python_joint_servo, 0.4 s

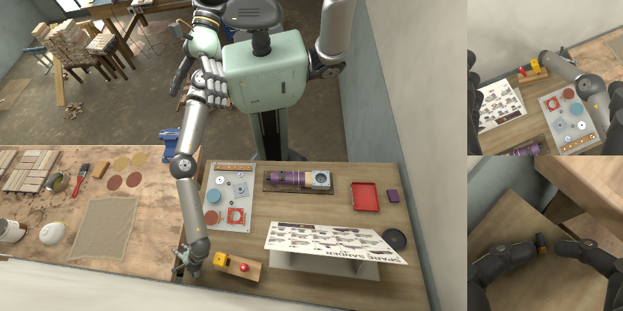R joints 83 23 -122 39 -64 -11 -100, 700 -465 3, 16 -51 -85, -84 -52 15, 15, tips 0 -17 129, 23 101 131, 0 15 130, -23 100 131. L joints 163 -1 -82 80 -77 25 -120, 389 -188 707, 69 -38 -61, -58 -80 -15, 126, tips 0 76 145, 23 -74 147, 0 -74 147, -23 -74 147. Torso joints 793. Base. Camera 792 -35 1087, -50 -15 -85, 6 98 -21
right.servo_j([1.441, 0.395, -2.135, 0.684, -1.121, -0.185, -1.744])
right.gripper.move(0.015)
right.move_thumb(0.000, -0.017, 0.129)
right.move_index(0.023, 0.101, 0.131)
right.move_middle(0.000, 0.015, 0.130)
right.move_ring(-0.023, 0.100, 0.131)
left.servo_j([2.851, -0.012, -1.428, 1.396, -1.353, 0.431, -2.089])
left.gripper.move(0.126)
left.move_thumb(0.000, 0.076, 0.145)
left.move_index(0.023, -0.074, 0.147)
left.move_middle(0.000, -0.074, 0.147)
left.move_ring(-0.023, -0.074, 0.147)
torso.move(0.793)
base.move(0.000, 0.000, 0.000)

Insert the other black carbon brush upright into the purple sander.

right.servo_j([1.427, 0.382, -2.138, 0.657, -1.111, -0.178, -1.751])
right.move_thumb(0.000, -0.017, 0.128)
right.move_index(0.023, 0.103, 0.129)
right.move_middle(0.000, 0.015, 0.131)
right.move_ring(-0.023, 0.103, 0.129)
